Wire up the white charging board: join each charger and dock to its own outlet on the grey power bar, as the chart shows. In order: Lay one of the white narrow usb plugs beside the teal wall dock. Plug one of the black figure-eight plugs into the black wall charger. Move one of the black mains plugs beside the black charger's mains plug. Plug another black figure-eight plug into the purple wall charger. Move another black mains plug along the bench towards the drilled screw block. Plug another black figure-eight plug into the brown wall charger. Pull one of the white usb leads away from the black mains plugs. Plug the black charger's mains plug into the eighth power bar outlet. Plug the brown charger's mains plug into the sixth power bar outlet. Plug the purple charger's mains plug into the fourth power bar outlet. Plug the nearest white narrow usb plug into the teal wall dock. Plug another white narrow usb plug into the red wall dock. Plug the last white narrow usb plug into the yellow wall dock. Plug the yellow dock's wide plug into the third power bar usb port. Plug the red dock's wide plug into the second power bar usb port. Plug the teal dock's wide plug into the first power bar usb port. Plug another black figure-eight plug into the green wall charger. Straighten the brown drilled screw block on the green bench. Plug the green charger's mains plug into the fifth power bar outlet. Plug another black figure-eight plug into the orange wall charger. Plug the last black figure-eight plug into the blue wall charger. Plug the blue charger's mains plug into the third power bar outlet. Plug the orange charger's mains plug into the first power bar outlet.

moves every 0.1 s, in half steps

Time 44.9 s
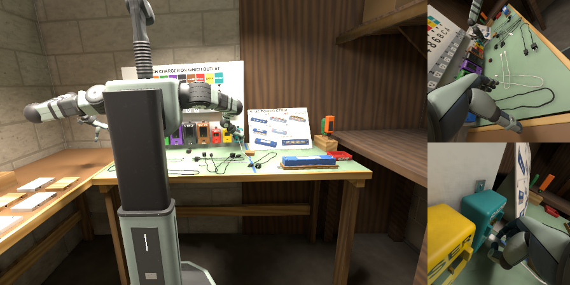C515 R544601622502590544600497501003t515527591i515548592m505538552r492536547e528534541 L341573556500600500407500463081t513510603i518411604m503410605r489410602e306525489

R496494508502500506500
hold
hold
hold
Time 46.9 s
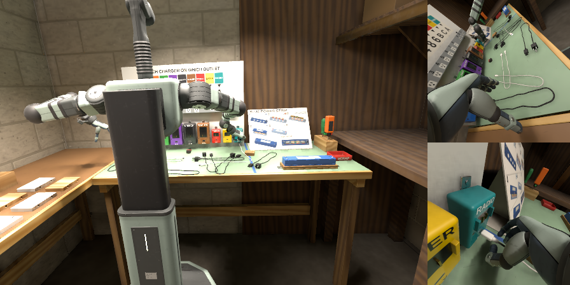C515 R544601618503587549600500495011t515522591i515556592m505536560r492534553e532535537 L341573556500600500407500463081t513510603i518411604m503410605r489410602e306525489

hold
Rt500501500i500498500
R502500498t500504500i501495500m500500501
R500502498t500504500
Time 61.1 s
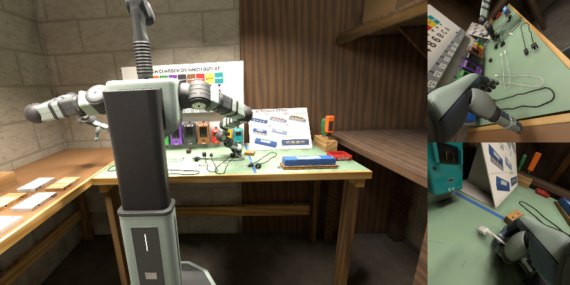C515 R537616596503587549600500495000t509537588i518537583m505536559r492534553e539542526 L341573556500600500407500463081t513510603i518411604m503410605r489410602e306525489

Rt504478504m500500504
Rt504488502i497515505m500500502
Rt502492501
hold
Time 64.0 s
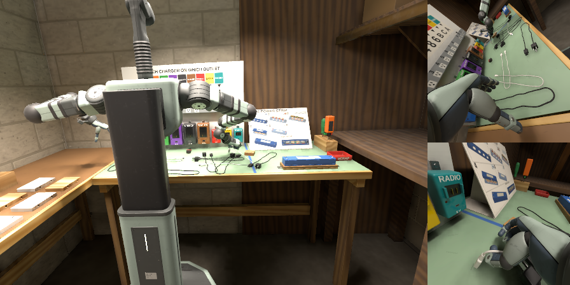C515 R534606596503577564600500495013t514521591i514558591m505536562r492534555e543539522 L341573556500600500407500463081t513510603i518411604m503410605r489410602e306525489

hold
R504498494t500497500i500503500
R506500492t499494500i499506500
R507500490t499491500i499509500
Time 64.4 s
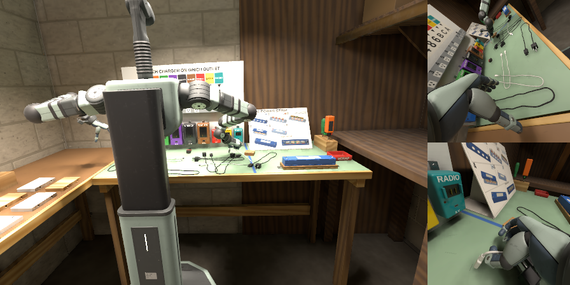C515 R534606596503577564600500495017t514519591i514560591m505536562r492534555e544539522 L341573556500600500407500463081t513510603i518411604m503410605r489410602e306525489

R507500490t499489501i499510501
R507498490t499489505i499511505
R505500490t500488509i500510509
R505500490t500489512i500511512
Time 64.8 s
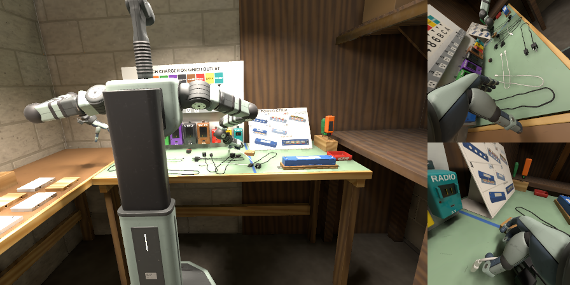C515 R535606594503577564600500495034t513507594i513572595m505536562r492534555e545538520 L341573556500600500407500463081t513510603i518411604m503410605r489410602e306525489

R507500490t501491509i500510509
R507500490
R507500490
R505500490t499498500
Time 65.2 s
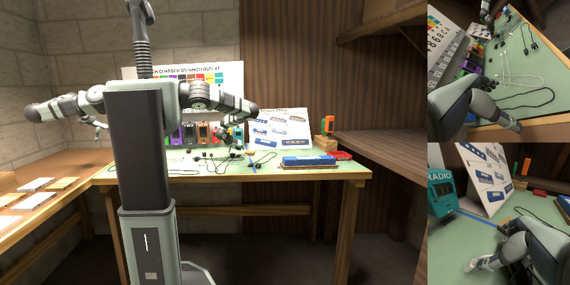C515 R537606592503577564600500495051t513497604i512584605m505536562r492534555e546538519 L341573556500600500407500463081t513510603i518411604m503410605r489410602e306525489

R506498492
R508500492
R507500490
R507500490
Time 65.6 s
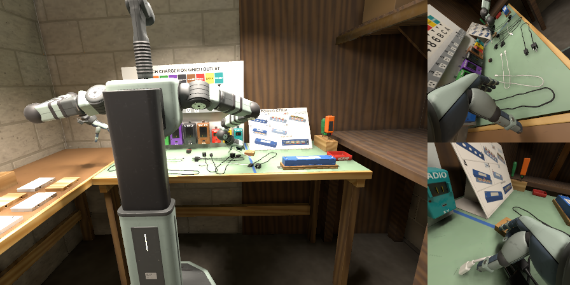C515 R538607591503577564600500495053t512495604i512584605m505536562r492534555e547537518 L341573556500600500407500463081t513510603i518411604m503410605r489410602e306525489

R505500490
R505500490
R505500490
R506498494
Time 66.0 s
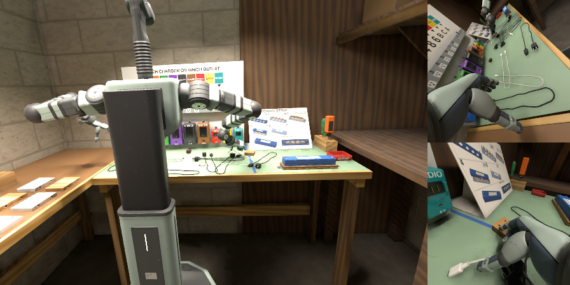C515 R539607589503577564600500495053t512495604i512584605m505536562r492534555e548536516 L341573556500600500407500463081t513510603i518411604m503410605r489410602e306525489

hold
hold
hold
R488498497
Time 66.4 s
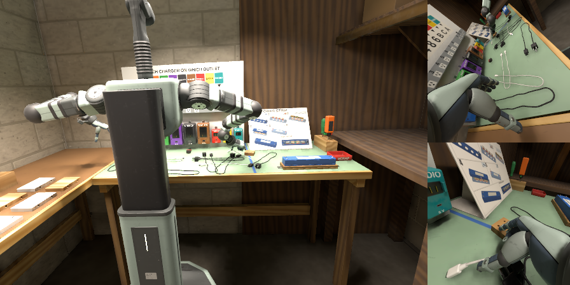C515 R540607589503577564600500495053t512495604i512584605m505536562r492534555e549536516 L341573556500600500407500463081t513510603i518411604m503410605r489410602e306525489

R476498493
R470498492
R472498493
R472498495e478538507
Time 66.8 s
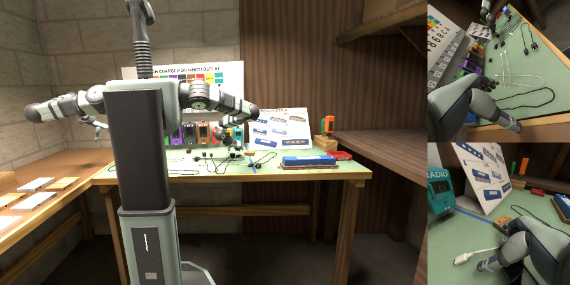C515 R535606588503577564600501495053t512495604i512584605m505536562r492534555e546540518 L341573556500600500407500463081t513510603i518411604m503410605r489410602e306525489

R474498493e476544503
R484498495e484532501
Re492510500
hold
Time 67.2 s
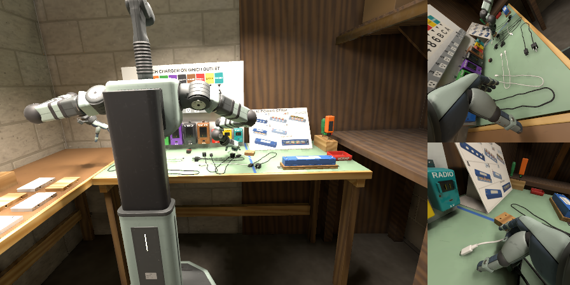C515 R530606587503577564600500495053t512495604i512584605m505536562r492534555e543546518 L341573556500600500407500463081t513510603i518411604m503410605r489410602e306525489

hold
R513496517490492497500t500503500
R522490537478482493500t500506497i500497499
R522482543474476493500t500509491i500493494
